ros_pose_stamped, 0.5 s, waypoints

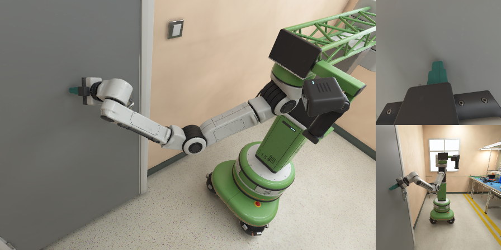R 939 -474 1145, 42 -82 -40, -28 -53 80, 0. Camera 1099 292 1743, -51 -49 -71, -78 60 15
pose: {position: {x: 0.9394, y: -0.4736, z: 1.1452}, orientation: {x: 0.835, y: -0.018, z: 0.260, w: 0.485}}
gripper: {position: 0.0000}

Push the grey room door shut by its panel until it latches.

pose: {position: {x: 0.9399, y: -0.4713, z: 1.1453}, orientation: {x: 0.835, y: -0.018, z: 0.259, w: 0.485}}
gripper: {position: 0.0150}
